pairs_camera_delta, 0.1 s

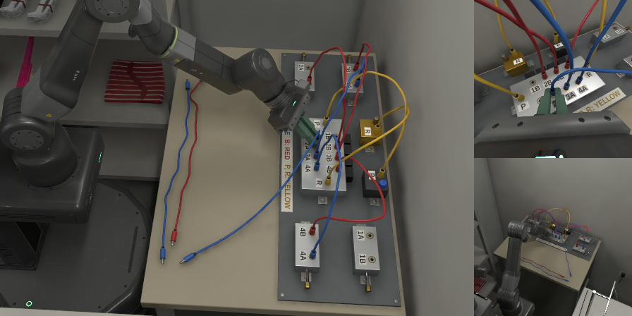R 180 -48 1355, 63 67 40, -43 73 -53, 9. Base. Camera 1948, 0 -57 -82

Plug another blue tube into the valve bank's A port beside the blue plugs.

position x=+0 y=+3 z=+4 rotation rx=+0.0 ry=-0.2 rz=+0.0 grip=-9 | base forward=+0 left=+0 turn_left=+0.0
